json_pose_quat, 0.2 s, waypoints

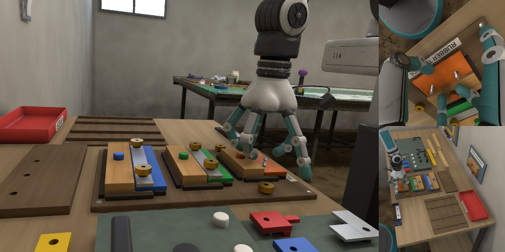R 404 77 28, 0 0 -100, 100 2 0, 51, tips 0 -34 136, 95 -31 142, 20 27 134, -19 27 134, -97 -31 142. Base. Camera 672 543 195, -24 -94 -23, -97 23 8
{"arm": {"position": [0.404, 0.077, 0.028], "rotation": [0.000, -0.700, -0.714, 0.001], "gripper": 0.051, "thumb": [0.000, -0.034, 0.136], "index": [0.095, -0.031, 0.142], "middle": [0.020, 0.027, 0.134], "ring": [-0.019, 0.027, 0.134], "little": [-0.097, -0.031, 0.142]}, "base": [0.000, 0.000, 0.000]}

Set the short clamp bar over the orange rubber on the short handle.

{"arm": {"position": [0.404, 0.077, 0.038], "rotation": [0.000, -0.697, -0.717, 0.000], "gripper": 0.062, "thumb": [0.000, -0.038, 0.141], "index": [0.107, -0.035, 0.134], "middle": [0.023, 0.032, 0.141], "ring": [-0.024, 0.032, 0.141], "little": [-0.107, -0.034, 0.135]}, "base": [0.000, -0.001, 0.000]}
